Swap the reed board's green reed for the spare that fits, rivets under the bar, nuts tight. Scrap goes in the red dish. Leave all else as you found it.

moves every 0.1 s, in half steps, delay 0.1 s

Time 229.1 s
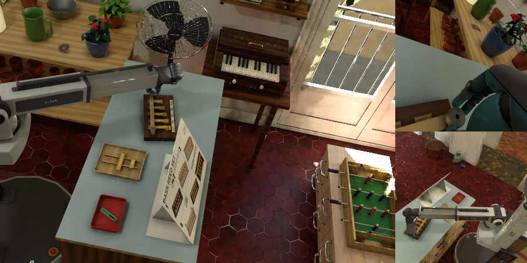C549 R497876633499600500425499567023t515528622i524566623m506566623r491532578l482532570e495824608

R497502503498520499500t501506498i499497499m500497499l501500500
R497502503500552500500t502511496i499493499m500494498r500499496l501499496
R497502500501588498500t502512495m500493497l502499496
R497502500501606498500t502513496i499493499r500499496l502499496
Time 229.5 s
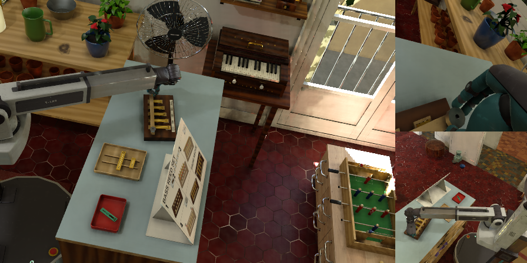C549 R497876633500600500446500584021t514529622i524565623m506565623r491531576l482532568e488824602

R497502500500610500500t503515495i499492498m500493497r500499496l502500496
R497500500498610499500t503516494r500499496l501499496
R497500500500610497500t503517494i498491498m499492497r500499496l501499496
R496500502500610497500r500499496l500499496
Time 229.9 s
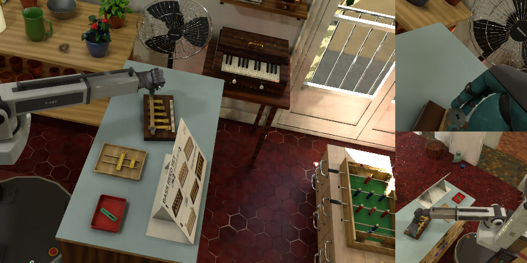C549 R497876633499600499522501598020t514530621i525565623m507565622r492530572l484531562e468824596

R496500502500610497500r500499496
R496502502498610496500r500499496l500500498
R496502502498610496500r500499496l501501498
R497500503497608497500
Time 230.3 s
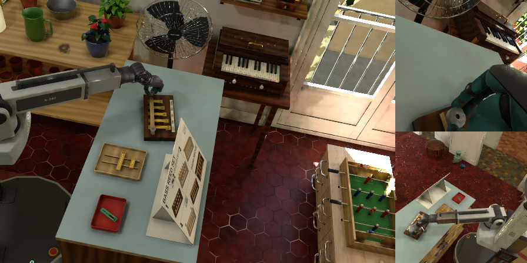C549 R496876633499600500585501553020t515530621i524565623m506565622r492528568l483530559e451824605

R497500503498608499500r500500496l500501499
R497502503497610497500
R497502503497612497500
R499500502496612499500
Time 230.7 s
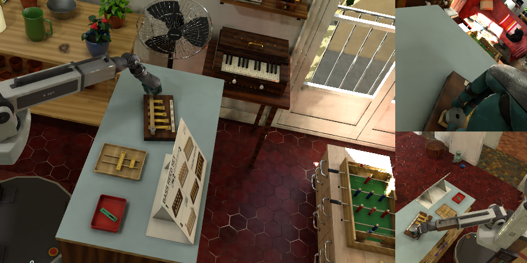C549 R496876633499600501598501478020t515530621i524565623m506565622r492528565l483531556e448824623

R499500502497610500500
R500500503497610500500
R500500503496610502500
R499500502496610502500
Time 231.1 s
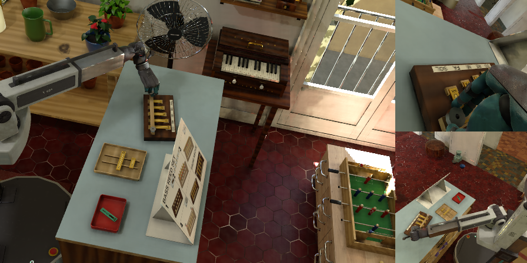C549 R496876633501600501553501415020t515530621i524565623m506564622r492528565l483531556e460825641

R499500502499604502500
R499500502499566502500
R499500502497526503500
hold
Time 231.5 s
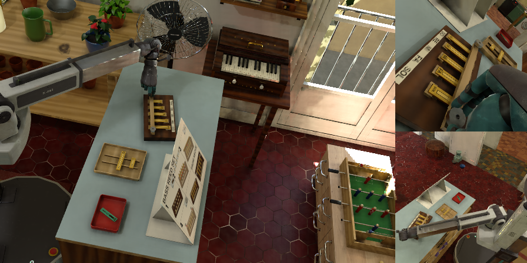C549 R496876633501600501497501400020t515530621i524565623m506564622r492528565l483531556e472825646

Rt501511497i499493498m501496499r500501498
Rt501508498i499495499m500497499
Rt500503499i500498499m500499499r500500499
R499500502500498500500t500501500i500501500m499500500r500499501
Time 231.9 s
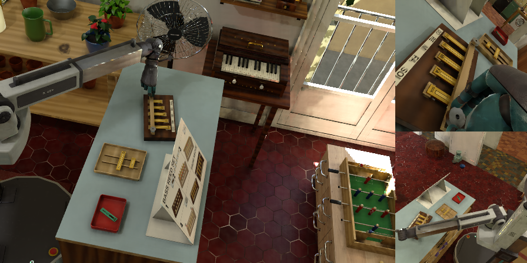C549 R496876633500600500497500400021t515529622i524565623m506565623r492529564l483531556e473825646

R499500502500492500500t500500499
R499500502500480500500i500501500m500501500
R496502502500446500500t500500499i500501500
R496502502501412498500t500498500i500503500m500503500
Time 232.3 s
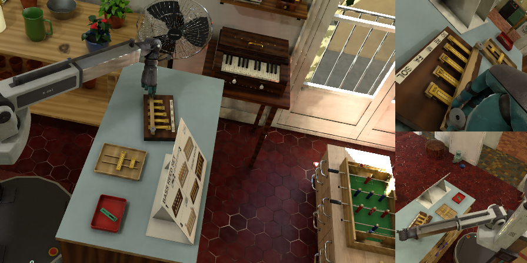C549 R497876633499600500515500401024t515527621i524567623m505566623r492528565l483531557e468825645

R496502502501394498500t500495500i500505500m500506500r500500503l500500503
R497500500501390498500m501505500l500500504
R497500500500390497500t501498501r499502507l499500509
R497500500500390497500l500499507
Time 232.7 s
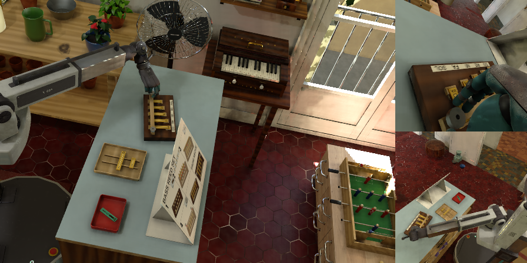C549 R496876633499600500580501440034t515523622i524571623m506572623r492528570l483531561e452824632

R497502500501390498500l500501507
R497502500503390500500r500501503l500502506
R497500500503390500500r500501503l500502504
R499500502503390500500r500501503
